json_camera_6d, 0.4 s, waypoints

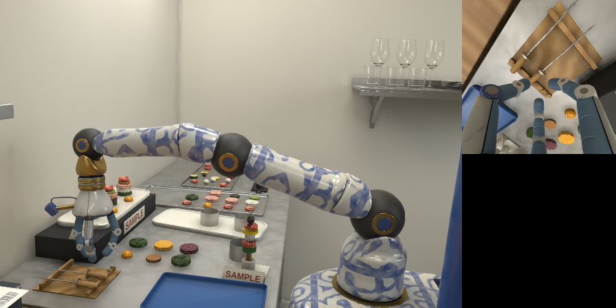R -315 228 970, 2 100 9, -8 -8 99, 33, tips 0 -24 146, 22 12 146, -21 12 146. Base. Camera 498, 4 -98 -20
{"arm": {"position": [-0.315, 0.228, 0.970], "rotation": [-0.997, 0.023, -0.076, -0.078, -0.085, 0.993], "gripper": 0.033, "thumb": [0.000, -0.024, 0.146], "index": [0.022, 0.012, 0.146], "middle": [-0.021, 0.012, 0.146]}, "base": [0.000, 0.000, 0.000]}

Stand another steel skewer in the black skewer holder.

{"arm": {"position": [-0.328, 0.272, 0.974], "rotation": [-0.997, 0.017, -0.078, -0.079, -0.084, 0.993], "gripper": 0.033, "thumb": [0.000, -0.025, 0.147], "index": [0.021, 0.013, 0.146], "middle": [-0.021, 0.012, 0.146]}, "base": [0.000, 0.000, 0.000]}
